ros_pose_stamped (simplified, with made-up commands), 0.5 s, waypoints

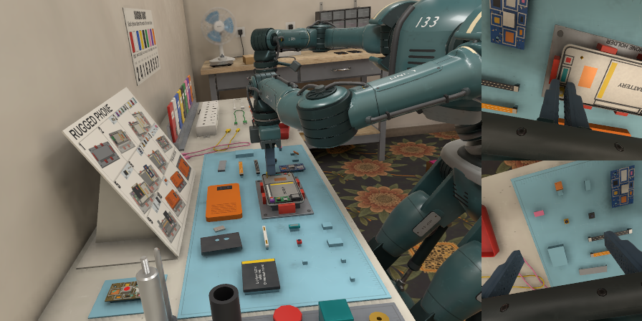R 401 -286 133, 0 0 -100, 0 100 0, 110. L 425 -75 43, 0 0 -100, 0 100 0, 8. Base. Camera 497 817 408, 0 -94 -35, -100 3 -9
right_pose: {position: {x: 0.4009, y: -0.2864, z: 0.1331}, orientation: {x: 0.000, y: -1.000, z: 0.000, w: 0.000}}
right_gripper: {position: 0.1100}
left_pose: {position: {x: 0.4251, y: -0.0746, z: 0.0432}, orientation: {x: -0.002, y: 1.000, z: 0.000, w: 0.001}}
left_gripper: {position: 0.0085}
base: {forward: 0.0000, left: 0.0000, turn_left: 0.000}

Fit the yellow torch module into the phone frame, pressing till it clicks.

right_pose: {position: {x: 0.4010, y: -0.2860, z: 0.1327}, orientation: {x: 0.000, y: -1.000, z: 0.000, w: 0.000}}
left_pose: {position: {x: 0.4252, y: -0.0747, z: 0.0463}, orientation: {x: 0.003, y: 1.000, z: 0.001, w: 0.003}}
left_gripper: {position: 0.0125}
base: {forward: -0.0005, left: -0.0001, turn_left: 0.000}
